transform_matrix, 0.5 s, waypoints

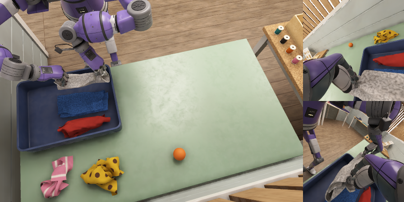R 462 -132 199, 0 0 -100, -21 98 1, 0, tips 23 43 123, 23 58 127, 4 49 123, -12 48 121. L 461 36 198, 0 0 -100, -79 -62 0, 0, tips 12 -32 124, 21 -45 124, 8 -49 126, -12 -47 122. Base. Camera 980 176 1040, -36 9 -93, 22 98 1
right matrix: -0.977 -0.212 -0.001 0.462 -0.212 0.977 0.005 -0.132 0.000 0.005 -1.000 0.199; gripper: 0.000; thumb: 0.023 0.043 0.123; index: 0.023 0.058 0.127; middle: 0.004 0.049 0.123; ring: -0.012 0.048 0.121
left matrix: 0.616 -0.788 0.003 0.461 -0.788 -0.616 0.000 0.036 0.002 -0.003 -1.000 0.198; gripper: 0.000; thumb: 0.012 -0.032 0.124; index: 0.021 -0.045 0.124; middle: 0.008 -0.049 0.126; ring: -0.012 -0.047 0.122
base: 0.000 0.000 0.000

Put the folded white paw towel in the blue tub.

right matrix: -0.974 -0.227 -0.001 0.457 -0.227 0.974 0.007 -0.181 0.000 0.007 -1.000 0.141; thumb: 0.019 0.068 0.110; index: 0.019 0.036 0.117; middle: 0.004 0.046 0.121; ring: -0.012 0.047 0.121
left matrix: 0.631 -0.776 0.004 0.454 -0.776 -0.631 0.001 -0.012 0.002 -0.004 -1.000 0.142; thumb: 0.018 -0.062 0.112; index: 0.019 -0.030 0.117; middle: 0.005 -0.038 0.120
